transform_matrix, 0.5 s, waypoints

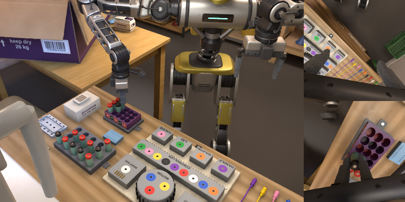R 259 -361 87, -1 0 -100, 98 18 0, 20. L 392 99 322, 0 0 -100, 0 100 0, 110. Base. Camera 1165 -178 797, -79 -5 -62, -8 100 1
right matrix: -0.177 0.984 -0.005 0.259 0.984 0.177 0.004 -0.361 0.005 -0.004 -1.000 0.087; gripper: 0.020
left matrix: -1.000 -0.002 0.000 0.392 -0.002 1.000 -0.001 0.099 0.000 -0.001 -1.000 0.322; gripper: 0.110
base: 0.000 0.000 0.000

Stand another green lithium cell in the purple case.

right matrix: -0.177 0.984 -0.004 0.259 0.984 0.177 0.003 -0.361 0.004 -0.004 -1.000 0.072; gripper: 0.014
left matrix: -1.000 -0.002 0.000 0.392 -0.002 1.000 0.000 0.099 0.000 0.000 -1.000 0.322
